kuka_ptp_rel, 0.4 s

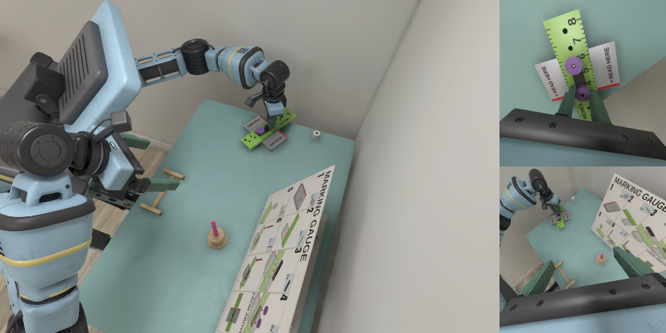R joints 145 39 -47 106 -76 103 34, 432 -145 381, 46 45 -76, 69 -72 0, 110. L joints 125 34 -81 66 -93 100 -130, 645 283 51, 0 0 -100, -32 95 0, 26. Torso joints 308. Base. Camera 647 -447 862, -6 55 -84, 99 11 0

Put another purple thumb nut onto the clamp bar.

R: PTP_REL {A1 0.00, A2 0.08, A3 0.05, A4 0.08, A5 0.06, A6 0.01, A7 0.02}
L: PTP_REL {A1 0.07, A2 0.00, A3 0.25, A4 0.12, A5 -0.08, A6 0.34, A7 -8.33}
L: GRIP(38.6)
